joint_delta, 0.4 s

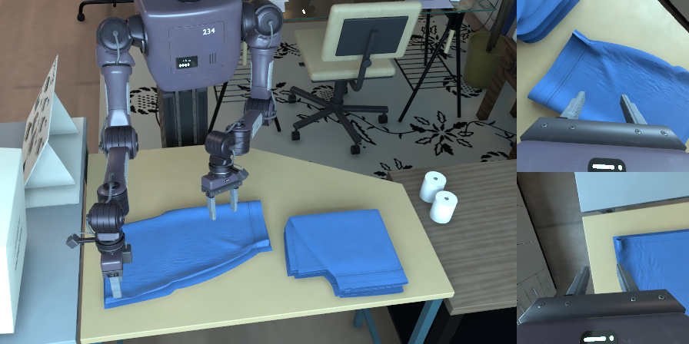R joints 42 8 9 64 7 -94 -99, 674 -358 113, 21 -3 -98, -96 17 -21, 50. L joints 14 -4 -32 101 -25 -98 78, 486 -26 83, 32 -5 -95, 33 -93 16, 66. Torso joints 743. Base. Camera 1596 -366 1363, -67 27 -69, 33 94 5

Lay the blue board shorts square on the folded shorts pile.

L487512462514466509463503 B500500500
